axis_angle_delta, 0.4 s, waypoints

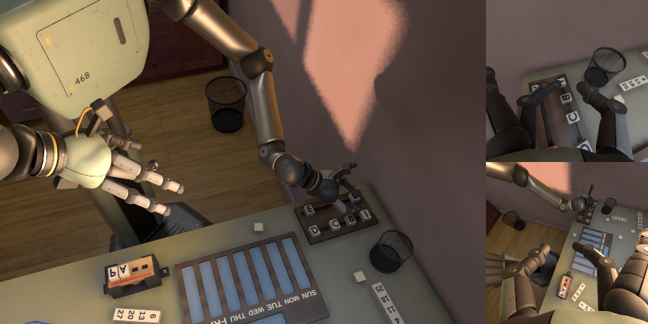R 393 -124 511, 18 73 -66, 97 -24 0, 36, tips 0 -38 145, 23 103 128, 0 16 147, -23 103 128. L 695 277 142, 71 46 -53, 55 -84 0, 23, tips 0 24 143, 23 -103 128, 0 -17 146, -23 -103 128. Base. Camera 743 -308 974, -36 48 -80, 80 60 0

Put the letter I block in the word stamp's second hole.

right position: 0.0 0.0 0.0; rotation: 0.96 -0.11 0.28 0.1; gripper: 3.6; thumb: 0.0 0.0 0.1; index: 0.0 0.0 0.0; middle: 0.0 0.0 0.0; ring: 0.0 0.0 0.0
left position: 2.5 3.7 -3.9; rotation: 0.01 0.04 1.00 21.4; gripper: 2.3; thumb: 0.0 0.0 0.0; index: 0.0 0.0 0.0; middle: 0.0 0.0 0.0; ring: 0.0 0.0 0.0
base: 0.0 0.0 0.0
